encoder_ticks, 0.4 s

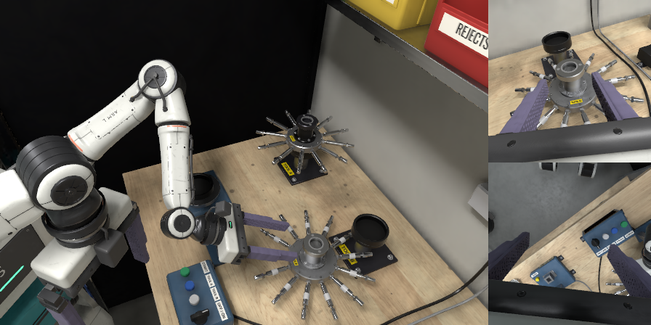R joints 146 -2 -108 66 -32 98 -117, 369 48 325, 0 0 -100, 0 100 0, 128. L joints -45 135 29 128 -147 77 126, 555 367 131, 78 46 -42, 50 -86 0, 71. Torso joints 345. Camera 650 -131 862, -27 67 -70, 92 38 1
3711,2024,814,2803,1689,3166,719,128,1538,3589,2374,3504,379,2926,3476,71,345

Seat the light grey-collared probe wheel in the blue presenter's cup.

3711,2024,814,2802,1689,3166,719,128,1494,3586,2365,3456,341,2889,3482,71,345
